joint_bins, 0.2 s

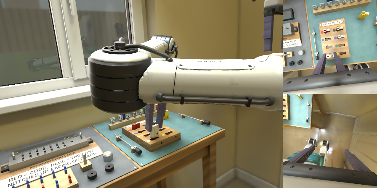R joints 143 47 -94 107 -43 111 -112, 304 -205 1145, 0 0 -100, 0 -100 0, 128. L joints 101 62 -89 116 -91 92 -126, 452 282 928, 21 4 -98, 1 -100 -4, 33. Torso joints 279. Base. Camera -37 627 1174, 83 -52 -22, -55 -83 -9

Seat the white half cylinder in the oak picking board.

128 128 128 128 128 128 128 255 125 129 127 130 125 125 130 45 128 128 128 128
